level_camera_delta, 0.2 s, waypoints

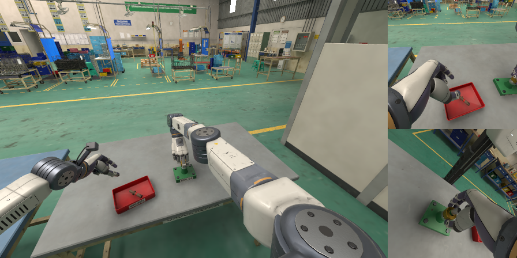R -52 552 579, 0 100 0, 27 0 -96, 32, tips 15 21 125, 24 69 126, 6 69 126, -10 40 66, -21 39 60. L -320 458 437, 48 82 31, 53 1 -85, 22, tips 15 -21 124, 15 -73 126, 6 -43 74, -10 -40 66, -22 -39 60. Base. Camera 646, 0 52 86, 100 0 0

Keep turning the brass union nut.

R500500502501548501482t502525493i498489497m500489496r500500497l500500498 L500500501500500500501t500500500i500500500m500500500r500500500l500500500 B500500500
